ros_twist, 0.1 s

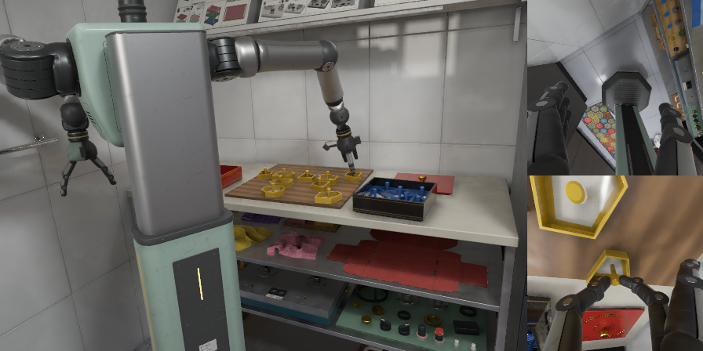R 176 -847 61, -5 -24 -97, 74 -66 13, 10, tips 0 -15 145, 23 95 135, 0 13 146, -23 98 133. L 371 135 166, 0 0 -100, -4 -100 0, 126, tips 0 76 145, 23 -74 147, 0 -74 147, -23 -74 147. Base. Camera -961 277 495, 82 -50 -27, -53 -84 -7

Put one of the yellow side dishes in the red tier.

right_twist: {linear: {x: 0.001, y: -0.004, z: 0.128}, angular: {x: 0.00, y: 0.00, z: 0.00}}
right_gripper: {position: 0.000}
right_thumb: {thumb_x: 0.000, thumb_y: 0.000, thumb_z: 0.000}
right_index: {index_x: 0.000, index_y: 0.000, index_z: 0.000}
right_middle: {middle_x: 0.000, middle_y: 0.000, middle_z: 0.000}
right_ring: {ring_x: 0.000, ring_y: -0.011, ring_z: 0.009}
left_twist: {linear: {x: 0.000, y: 0.000, z: 0.000}, angular: {x: 0.00, y: 0.00, z: 0.00}}
left_gripper: {position: 0.126}
left_thumb: {thumb_x: 0.000, thumb_y: 0.000, thumb_z: 0.000}
left_index: {index_x: 0.000, index_y: 0.000, index_z: 0.000}
left_middle: {middle_x: 0.000, middle_y: 0.000, middle_z: 0.000}
left_ring: {ring_x: 0.000, ring_y: 0.000, ring_z: 0.000}
cmd_vel: {linear: {x: 0.000, y: 0.000}, angular: {z: 0.00}}
